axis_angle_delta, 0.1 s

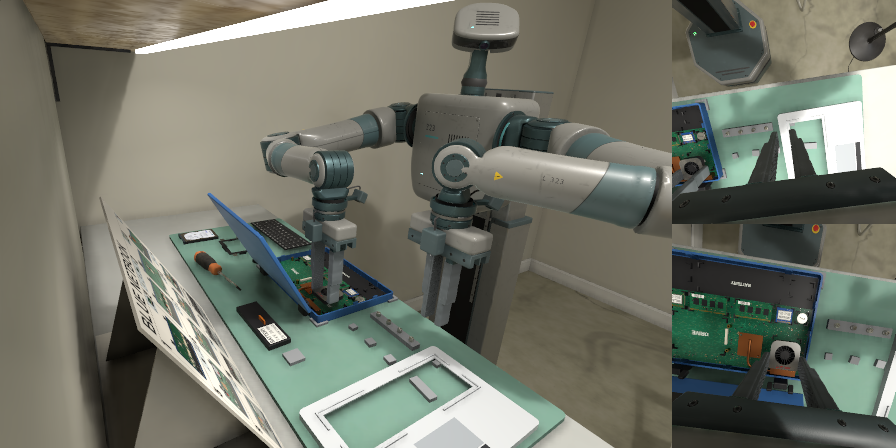R 558 102 54, 0 0 -100, 0 100 0, 51. L 482 332 104, 0 0 -100, 0 100 0, 20. Base. Camera 955 699 462, -54 -77 -34, -83 55 6

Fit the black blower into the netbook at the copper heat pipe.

right position: 0.0 -0.1 -1.5; gripper: 4.1
base: 0.0 0.0 0.0
